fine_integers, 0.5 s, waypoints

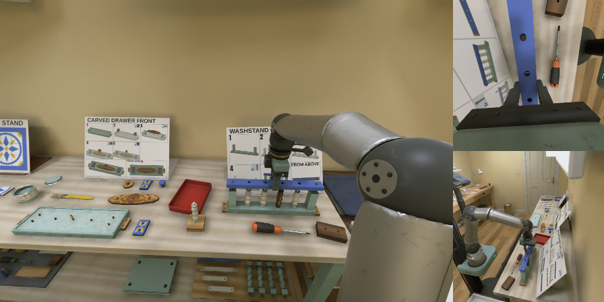R 536 1 141, 0 0 -100, -100 1 0, 33. Camera 22 154 583, 86 3 -52, 4 -100 0
53561,83,14115,-22087,22289,3,3323

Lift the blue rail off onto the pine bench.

53524,87,15203,-22099,22302,34,2326
